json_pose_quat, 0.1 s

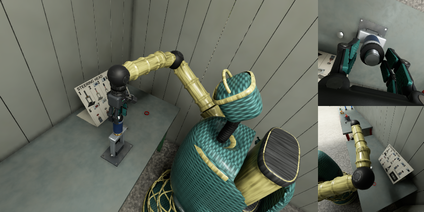R 493 224 318, 0 0 -100, -29 96 0, 58. Camera 65 564 887, 40 -65 -65, -74 -64 18
{"arm": {"position": [0.493, 0.224, 0.318], "rotation": [0.001, -0.146, 0.989, 0.001], "gripper": 0.058}}

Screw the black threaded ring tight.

{"arm": {"position": [0.493, 0.224, 0.317], "rotation": [0.000, -0.369, 0.930, 0.001]}}
